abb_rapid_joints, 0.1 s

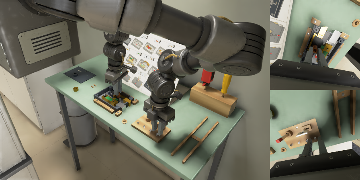R joints 65 45 -114 114 -57 -33 -22, 336 -294 45, 0 0 -100, -8 -100 0, 20. L joints 75 -7 -124 85 -57 -14 -76, 407 -4 50, 3 0 -100, -98 -18 -2, 16. Torso joints 913. Base. Camera -173 -649 659, 60 56 -57, 68 -74 0
T_ROB_R: MoveAbsJ [64.5,44.7,-114.0,114.2,-56.6,-32.9,-21.7], vmax, fine, tool0;
T_ROB_R: g_MoveTo 20.5;
T_ROB_L: MoveAbsJ [74.8,-6.9,-123.9,85.2,-57.1,-13.9,-76.5], vmax, fine, tool0;
T_ROB_L: g_MoveTo 16.3;
Set_torso [913.0];
Set_base [0.0,0.0,0.0];

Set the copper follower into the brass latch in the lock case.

T_ROB_L: MoveAbsJ [74.3,-7.7,-124.9,86.2,-57.1,-17.8,-75.0], vmax, fine, tool0;
T_ROB_L: g_MoveTo 0.0;
Set_base [-0.1,0.0,0.0];
